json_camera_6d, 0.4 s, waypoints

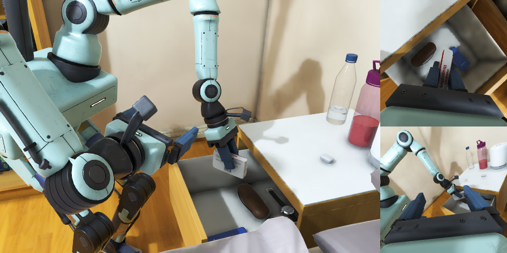R -42 -6 590, 42 -34 84, 86 43 -26, 94. L 123 104 944, 35 90 24, -57 41 -71, 26. Camera 787, 0 -86 -50
{"right": {"position": [-0.042, -0.006, 0.590], "rotation": [0.274, -0.834, -0.479, 0.863, 0.433, -0.261], "gripper": 0.094}, "left": {"position": [0.123, 0.104, 0.944], "rotation": [0.745, -0.111, -0.658, -0.568, 0.413, -0.712], "gripper": 0.026}}

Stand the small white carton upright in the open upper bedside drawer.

{"right": {"position": [-0.042, -0.006, 0.590], "rotation": [0.274, -0.834, -0.479, 0.863, 0.433, -0.260], "gripper": 0.094}, "left": {"position": [0.124, 0.216, 1.009], "rotation": [0.743, -0.113, -0.659, -0.568, 0.413, -0.712], "gripper": 0.023}}
